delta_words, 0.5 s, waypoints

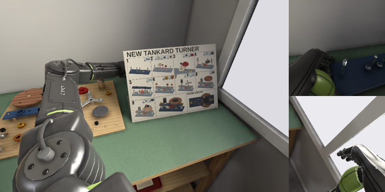R 431 212 -18, 0 100 -1, 66 0 75, 96, tips 15 -12 123, 21 106 124, 4 106 125, -13 107 122, -28 104 102. L -9 456 763, 63 75 21, 32 0 -95, 71, tips 15 12 123, 15 -106 124, 6 -44 74, -10 -40 66, -21 -39 60. Base. Head 52 38. Camera 471, 0 62 79, 100 0 0

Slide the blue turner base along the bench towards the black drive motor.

R right 0 tipaway 0 L right 8 down 6 away 2 open 1t500500501i499501500m500500500r500500500l500500500 B500500500 E500500
